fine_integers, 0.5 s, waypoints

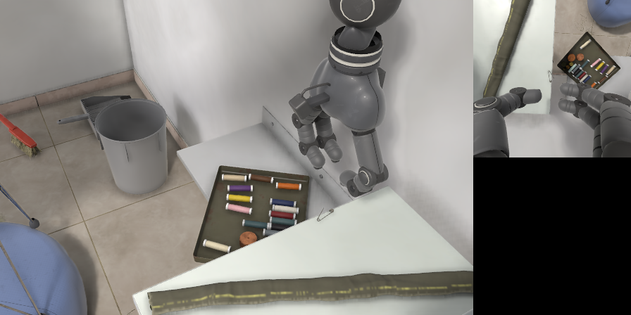R 525 -687 826, 1 0 -100, 20 98 0, 28, tips 0 -29 159, 15 22 160, -15 22 160. Camera 95 -1001 1318, 46 58 -67, 78 -63 0
52535,-68733,82602,3207,31195,1,2776,0,-2874,15875,1517,2152,16005,-1517,2152,16005

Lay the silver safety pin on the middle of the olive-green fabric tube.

52485,-68780,82046,3287,31197,12,2029,0,-2278,15784,1517,2022,15957,-1517,2022,15957
